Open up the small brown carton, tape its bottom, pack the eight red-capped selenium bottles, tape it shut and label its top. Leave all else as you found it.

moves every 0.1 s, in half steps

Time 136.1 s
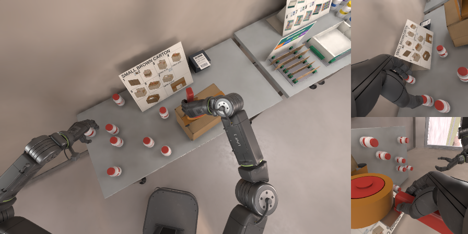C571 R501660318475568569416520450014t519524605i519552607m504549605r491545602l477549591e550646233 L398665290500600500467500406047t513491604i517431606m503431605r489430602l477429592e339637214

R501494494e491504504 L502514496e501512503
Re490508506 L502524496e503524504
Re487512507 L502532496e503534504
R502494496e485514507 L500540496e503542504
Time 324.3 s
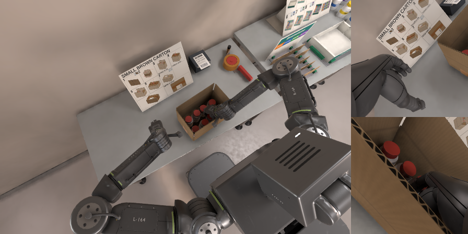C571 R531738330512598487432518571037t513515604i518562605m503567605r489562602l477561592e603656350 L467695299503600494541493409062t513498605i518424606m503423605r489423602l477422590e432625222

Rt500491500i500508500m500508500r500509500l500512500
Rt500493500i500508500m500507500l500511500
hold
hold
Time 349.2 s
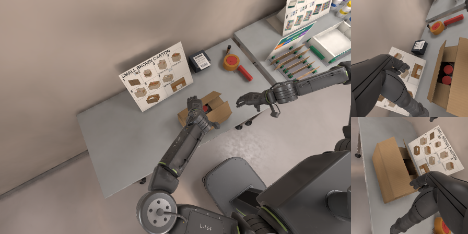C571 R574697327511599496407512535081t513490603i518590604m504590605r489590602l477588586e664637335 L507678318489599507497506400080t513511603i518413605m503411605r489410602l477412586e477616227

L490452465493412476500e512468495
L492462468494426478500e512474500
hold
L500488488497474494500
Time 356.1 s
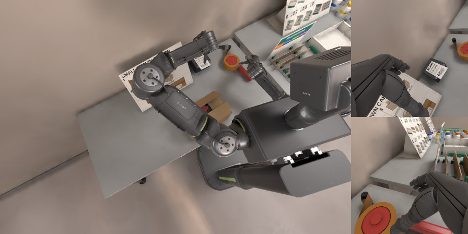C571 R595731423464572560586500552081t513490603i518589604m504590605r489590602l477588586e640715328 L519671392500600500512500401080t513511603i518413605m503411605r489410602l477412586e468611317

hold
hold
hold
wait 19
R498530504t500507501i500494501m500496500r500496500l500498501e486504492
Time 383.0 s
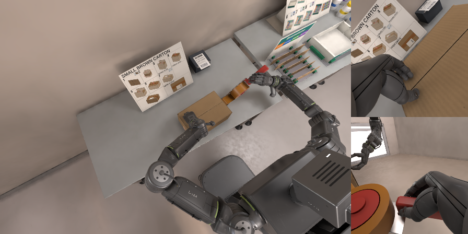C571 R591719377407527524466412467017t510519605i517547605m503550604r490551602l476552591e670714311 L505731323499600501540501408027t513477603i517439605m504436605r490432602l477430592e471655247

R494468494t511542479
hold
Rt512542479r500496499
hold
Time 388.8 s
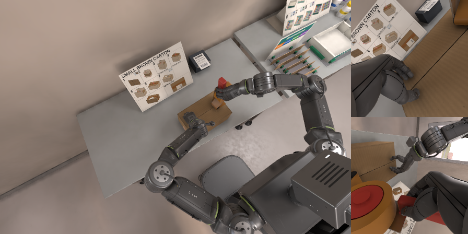C571 R540685345463569562425517436016t508522604i513550605m503551605r489551602l475550591e638680343 L505731323500600501540501408028t513477603i518438605m504435605r490432602l477430592e471654247

R457510465509516491500e444462511 L500488496t499514502i500492501m500495501r500497501l500497500
R451510460510518490500e435456510 L497462496t499519502i500487501m500490501r500492501l500495500
R446510457508514490500e430452507 L498436499t500519501i500485500m500487500r500489500l500491498
R441508454507508492500t507538482l500494499e426446505 L494416494t500501500i500501500m500501500r500502499l500502500
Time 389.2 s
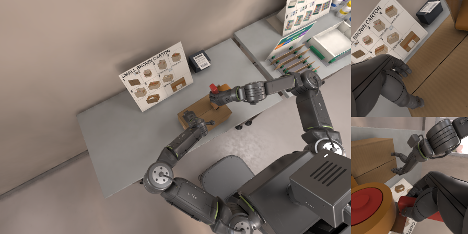C571 R534686340472568568421524444016t507521604i513549605m503551605r489551602l474552592e629673345 L504727323500600500540500408056t512494605i518426606m504426606r489425603l477425591e471651246

R437506452504504493500 L471412470t500496499l500502500
R436506454504500493500t509539481i503484493 L441416445i500506500l500504501
R441506458e431462492 L413422425r500502500l500502500
R448506462e446458491 L399426413
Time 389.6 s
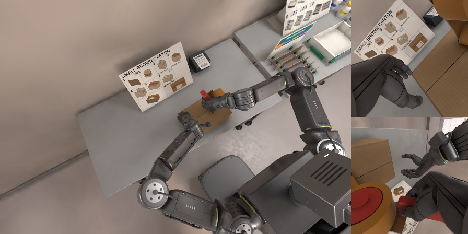C571 R524686333477567571422530446016t508521604i514549605m503551605r490551602l474551592e617667344 L496713315500600501540501408047t512490604i518431606m504431606r490431602l477429592e468645234

R454504468e457454490 L394428410
R457504470499500502500e462464491 L397428409
R452504467t509539481m500494498 L397426409
R443504462 L397428409
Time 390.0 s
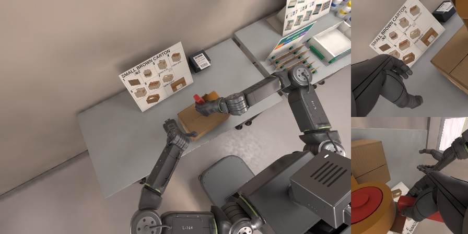C571 R516686328477566571422531446016t508521604i514549605m503551605r490551602l474551592e610660343 L480702302500600501540501408046t512490604i518431606m504431606r490431602l477429592e464645212

R435504456 L394426410e504526377
R430504453 L394428410
R430504453t510539481 L395428409
R432504454 L401430414
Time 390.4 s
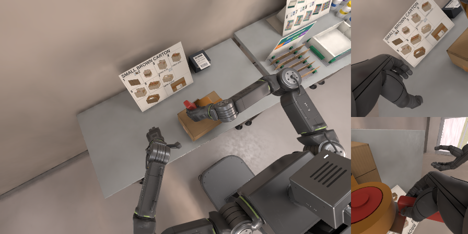C571 R506686322477567571422531446016t509521604i514549605m503551605r490551602l475551592e599658339 L463691289500600501540501408046t512490604i518431606m504431606r490431602l477429592e465650194

R442504459 L428448436
R452506467
R469506478 L482486483
hold
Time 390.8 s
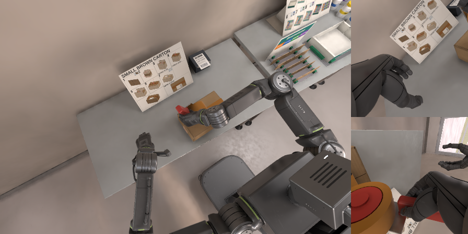C571 R498686317477566571422531446016t509521604i514549605m503550605r490551602l475551592e590658335 L456686283500600501539501408046t512490604i518431606m504431606r490431602l477429592e466653187

Rt510540481m501495498r500495498
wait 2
L503500499
R502504501t511540481m500495498l500494498
R495504497
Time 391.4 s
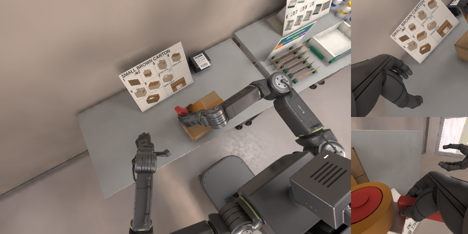C571 R498686316477566571422531446016t509521604i514549605m504550605r489551602l475551592e589658335 L455686282500600500540500408046t512490604i518431606m504431606r490431602l477429592e466654186

R485504490
R474504481
R467506477e469500481
R464506474t512540480l501494498e467498477
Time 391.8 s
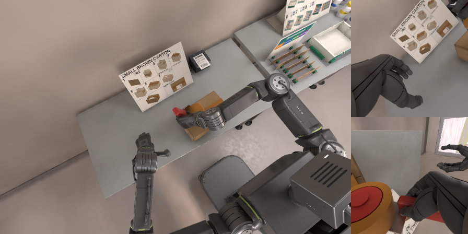C571 R495686315477566571422531446016t510521605i514549605m503550605r489551602l475551592e585658333 L456686283500600500540500408046t512490604i518431606m504431606r490431602l477429592e466654186

R462504473
R474502481
R492496493
R511490506
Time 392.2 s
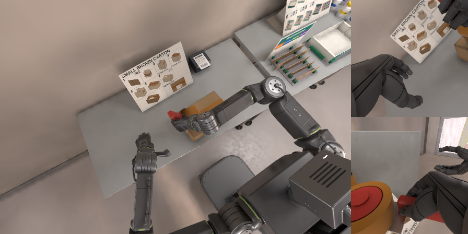C571 R490686311477566571422531446016t510521604i514550605m503551605r489551602l475551592e581657329 L455686282500600500540500408046t512490604i518431606m504431606r490431602l477429592e466654187

R522484514e524488515
R529480518e530476516
R532472520t498533483i503474489m500492496r501497499l501501501e534466516
R536470517t488526486i503469487e534472516
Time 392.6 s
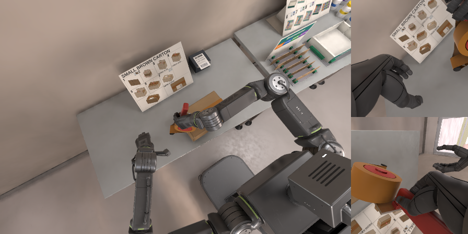C571 R493684314476567570422529445008t528533601i513557606m503549605r490546600l476545590e585654332 L455686283500600500539500408046t512490604i518431606m504431606r490431602l477429592e466654186

R537470520e533480515
R532476517t486527485i500470487m501496498e526486512
R521482511t488531484i498473489m501495498l500499500
Rt490532483i497475489r500497499
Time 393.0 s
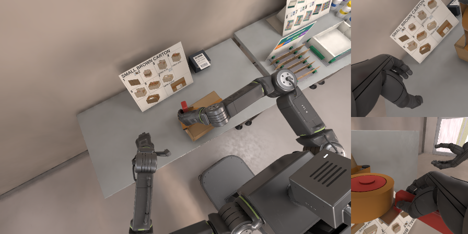C571 R497680317476567570421529445014t522527604i519555606m503551605r490547601l477547591e590651334 L455686283500600500539500408046t512490604i518431606m504431606r490431602l477429592e466653186

hold
Rt491533483i497476490m500492497
Rt491534482i495479491l500501500
hold
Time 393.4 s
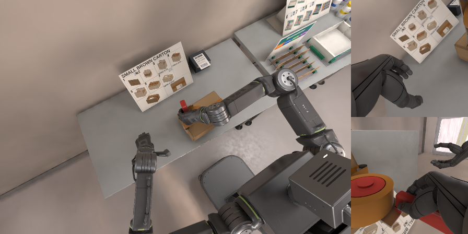C571 R498680317476567570421529445014t519526604i516555606m503551605r490547601l477546591e590651334 L455686283500600500540500408046t512490604i518431606m504431606r490431602l477429592e466654186

Rt491533483i501474489m501493497r501495498
R505498498i502473488l500499500
R507498499
R509498500t491534482i500475489
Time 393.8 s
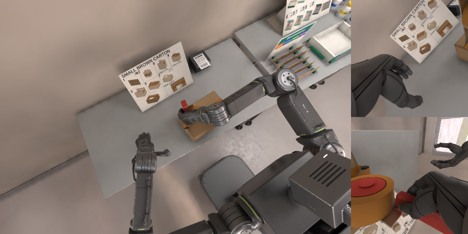C571 R498680317476567570421529445015t518525604i516554606m503551605r490547601l477546591e590651334 L455686283500600500539500408046t512490604i518431606m504431606r490431602l477429592e466653186

hold
R507498499i499477490l500501500
Ri496481492r500493497
hold
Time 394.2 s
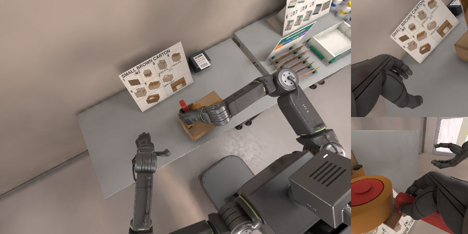C571 R498680317476567570421529445016t515524605i517553605m503551605r490548602l477547591e591651334 L455686283500600500539500408046t512490604i518431606m504431606r490431602l477429592e466653186

Rt493536481i500478490l500499500
hold
hold
Ri499479491r502492497
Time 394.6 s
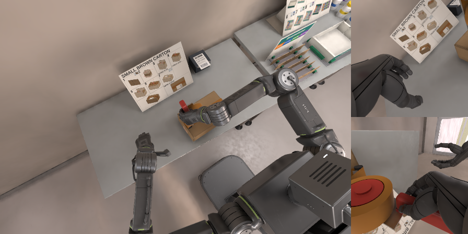C571 R498680317476567570421529445016t514523605i517552605m503551605r489548601l477547592e591651334 L455686283500600500540500408046t512490604i518431606m504431606r490431602l477429592e466654186

B500501499
Ri497482493m501494498
R504496500t496539481i493491497m500496499 B499502499
B499503499
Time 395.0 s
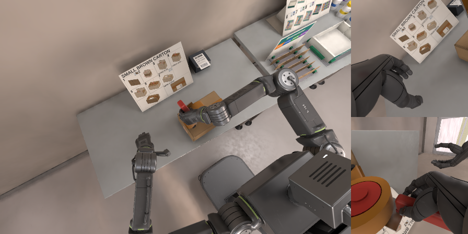C571 R498680317476567570421529446016t511520605i521549605m504550605r490549602l477548592e591651334 L455686283500600500539500408046t512490604i518431606m504431606r490431602l477429592e465654186

R506496501i497485493r500492496l501498499 B499503498
R504496500501498498500i498480491m501494497 B499503497
R505498503 B499503497
R507498504i500478490m501493497 B499504497
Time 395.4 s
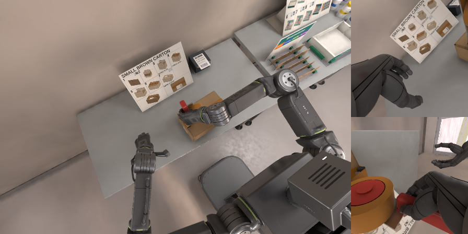C571 R498680317476567570421529446016t513524604i516553606m503551605r489548601l477547591e591651333 L455686282500600500539500408046t512490604i518431606m504431606r490431602l477429592e464653186

B499505497
R506496501500498500500 B499505496
R506496501 B499505496
R508496502 B499506496
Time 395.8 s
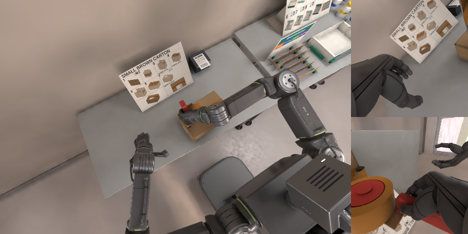C571 R498680317477567570421529446016t513524604i517553606m503551605r489548601l477547591e591652332 L454686282500600500538500407046t512490604i518431606m504431606r490431602l477429592e462654186

R509496505500498500500 B498507496
R508496502 B498507495
R508496502503496499500 B498507495
R510496503 B498507495
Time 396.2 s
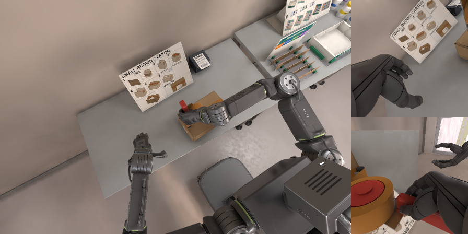C571 R498680317477567570421529446016t513523604i517553606m503551605r489548601l477547591e592652331 L453686282500600500536500407046t512490604i518431606m504431606r490431602l477429592e460654185

R508498507501496498500t496536482i499479491r502491496l499499500 B498508494
R508498507500496500500 B498508494
R508496507500496500500i497481493l500499500 B498509494
R509496505i494489496m500496498r501492496 B498509493
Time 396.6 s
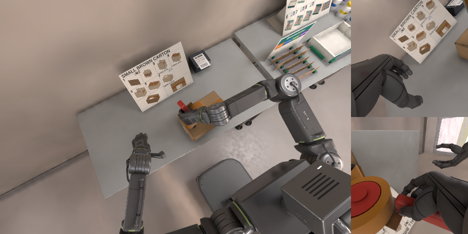C571 R498680317477567570421529446016t512520605i524548604m504550605r490548601l477548592e593652329 L452686282500600500535500406046t512490604i518431606m504431606r490431602l477429592e457654185

R509496505500496500500t498540481m500496499 B497510493
R511498506i498483493 B497510493
R511496506501496498500 B497510493
R511496506501496498500t497537481i497481492r500493496l500499500 B498511492
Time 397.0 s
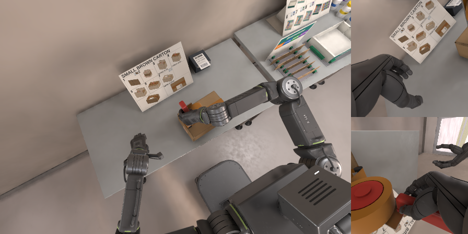C571 R498680316476567570421529446016t512523605i519552606m503551605r490549601l477547592e594653326 L450686282500600500533500406046t512490604i518431606m504431606r490431602l477429592e453654185

R511496508 B497511492
R510498508500496500500 B497512491
R511498506502496501500i500479491m500494497l501500500 B497512491
R512496507502494501500 B497512491
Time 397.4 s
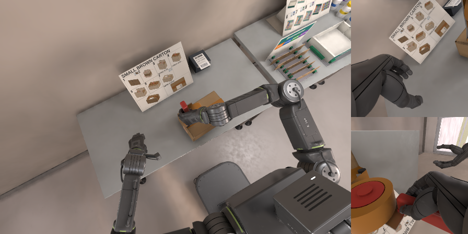C571 R498680317477567570421529446016t512523605i516553606m503551605r490548600l477547592e594653323 L448686281500600500531500405046t512490604i518431606m504431606r490431602l477429592e449654185

R511496508 B497512492
R512496511500494500500 B497513491
R511496508 B497513490
R510498508501494498500 B496513490
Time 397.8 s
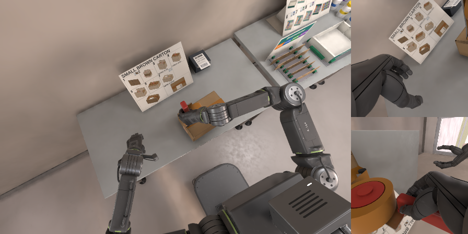C571 R498680317476567570421529446016t512523605i516553606m502551605r490548600l477547592e595654320 L446686281500600500528500404046t512490604i518431606m504431606r490431602l477429592e444654184

R511496508 B496514490
R513496509501494498500 B496515490
R513496509 B497515490
R510498510500494500500 B497514490
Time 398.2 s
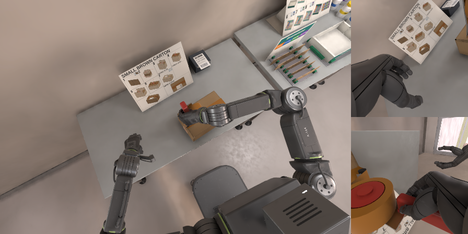C571 R498680316477567570421530446016t512523605i516553606m502551605r490548600l477547592e596655316 L443686281500600500525500403046t512490604i518431606m504431606r490431602l477429592e439654184

R512498511500494500500 B496514489
R514496512502494501500 B496515489
R515496510502494501500r501495498 B496516489
R511496508502494501500 B496516489
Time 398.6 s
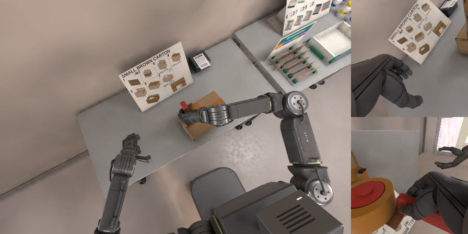C571 R498680317477567570421529446016t512523605i516553606m502551605r490548600l477547592e597656311 L441686281500600500523500403046t512490604i518431606m504431606r490431602l477429592e434654184

R510498510501494498500 B496516488
R512496511501494498500m501494498l499499499 B496516488
R514496512500494500500 B496516488
R515496510500494500500 B496517488
